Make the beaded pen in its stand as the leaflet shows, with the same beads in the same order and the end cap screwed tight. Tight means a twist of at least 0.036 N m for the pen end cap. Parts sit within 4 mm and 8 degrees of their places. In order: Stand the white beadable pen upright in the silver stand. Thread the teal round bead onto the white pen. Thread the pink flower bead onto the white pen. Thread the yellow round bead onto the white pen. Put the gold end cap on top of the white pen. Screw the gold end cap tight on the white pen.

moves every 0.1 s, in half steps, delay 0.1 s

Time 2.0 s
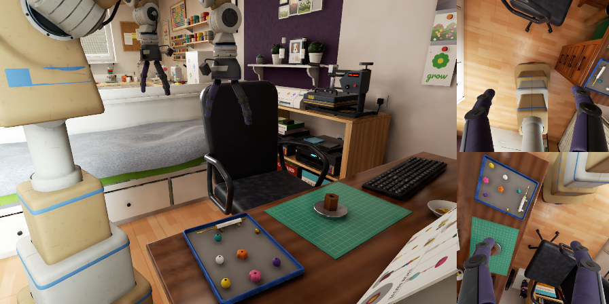C519 R501538441500600500425500566126t500426646i500574647e492435393 L437526500500600500575500434126t500575646i500426647e387449517

B546507518
B546507518
B546507519
B544507518
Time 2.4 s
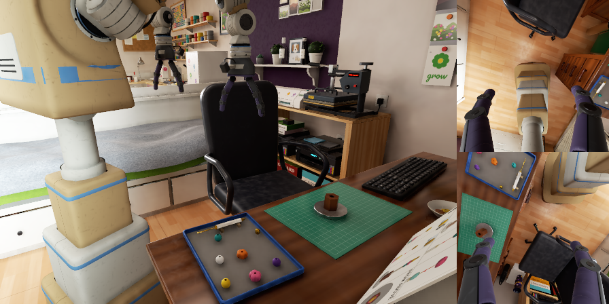C519 R510538462500600500422500562126t500426646i500574647e505435416 L443526517500600500578500438126t500575646i500426647e393449534

B544507517
B542506516
B540506516
B538506515
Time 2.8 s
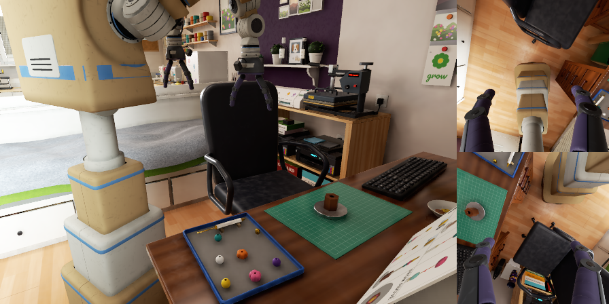C519 R519538486500600500418500558126t500426646i500574647e515435438 L449526538500600500582500442126t500575646i500426647e398449550

B535505514
B534505513
B530504512
B527504511
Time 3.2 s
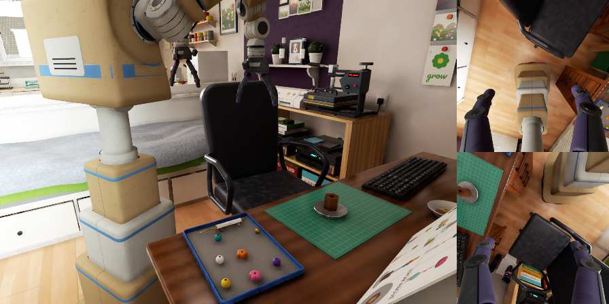C519 R523538501500600500417500555126t500426646i500574647e522435455 L452526550500600500583500445126t500575646i500426647e401449562

B524504510
B520503508
B516502506
B513502505
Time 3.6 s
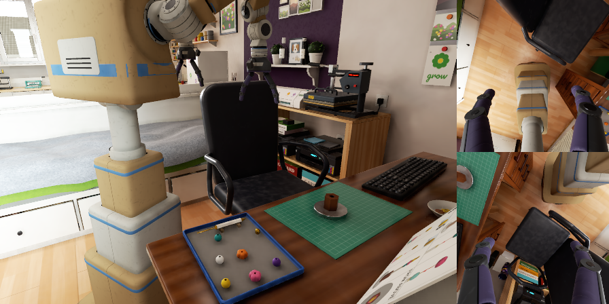C519 R527538512500600500415500553126t500426646i500574647e527435466 L454526560500600500585500447126t500575646i500426647e402449571

B509501503
B505500502
hold
hold
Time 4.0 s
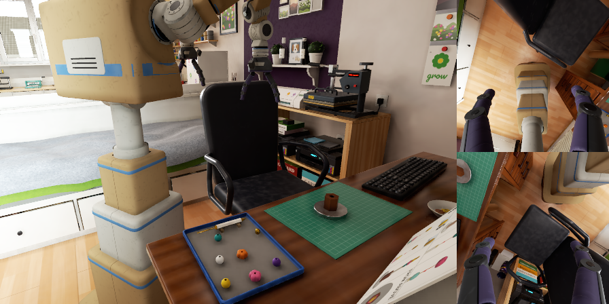C519 R528538515500600500415500552126t500426646i500574647e528435469 L455526562500600500585500448126t500575646i500426647e403449573

hold
hold
hold
hold
